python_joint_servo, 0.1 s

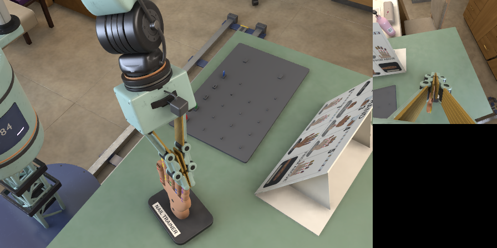R joints -11 31 130 -91 11 122, 702 69 251, 35 -13 -93, -37 -93 -1, 1. Torso joints 235. Base. Camera 972 -275 968, -37 51 -78, 84 55 -5
arm.servo_j([-0.199, 0.541, 2.276, -1.585, 0.195, 2.133])
arm.gripper.move(0.001)
torso.move(0.235)
base.move(0.000, 0.000, 0.000)

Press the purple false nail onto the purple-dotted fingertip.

arm.servo_j([-0.199, 0.546, 2.278, -1.624, 0.194, 2.172])
arm.gripper.move(0.000)
